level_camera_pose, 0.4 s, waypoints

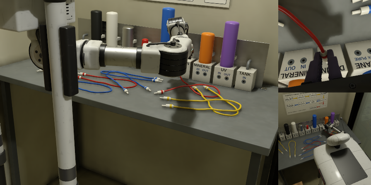R 200 406 1397, 22 86 46, -91 1 41, 12. Base. Camera 479, 1 36 93, 100 -4 0
R550601599522586546409501541012 B500500500

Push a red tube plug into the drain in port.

R547608604526587543414501550000
